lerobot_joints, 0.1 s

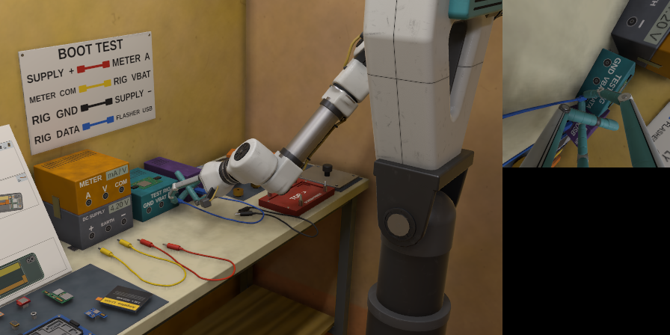R joints 61 40 -119 82 -20 -47 127, 705 -219 34, 84 -2 -54, 54 -2 84, 38, tips 0 53 154, 9 -6 195, -10 -5 196. Torso joints 496. Base. Camera -296 766 646, 57 -74 -36, -79 -62 1
{"j1.pos": 60.9, "j2.pos": 40.2, "j3.pos": -118.7, "j4.pos": 81.9, "j5.pos": -19.7, "j6.pos": -47.2, "j7.pos": 127.1, "grip.pos": 22, "thumb_x.pos": 0.0, "thumb_y.pos": 53.5, "thumb_z.pos": 154.2, "index_x.pos": 9.2, "index_y.pos": -5.8, "index_z.pos": 195.3, "middle_x.pos": -10.3, "middle_y.pos": -5.0, "middle_z.pos": 196.1, "t1.pos": 495.8, "forward.pos": 0.0, "left.pos": 0.0, "turn_left.pos": 0.0}

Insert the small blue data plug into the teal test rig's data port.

{"j1.pos": 61.0, "j2.pos": 39.7, "j3.pos": -118.4, "j4.pos": 80.6, "j5.pos": -19.6, "j6.pos": -46.4, "j7.pos": 127.2, "grip.pos": 22, "thumb_x.pos": 0.0, "thumb_y.pos": 52.9, "thumb_z.pos": 153.7, "index_x.pos": -11.5, "index_y.pos": -3.7, "index_z.pos": 189.7, "middle_x.pos": 11.5, "middle_y.pos": -4.3, "middle_z.pos": 189.9, "t1.pos": 495.8, "forward.pos": 0.1, "left.pos": 0.0, "turn_left.pos": 0.0}
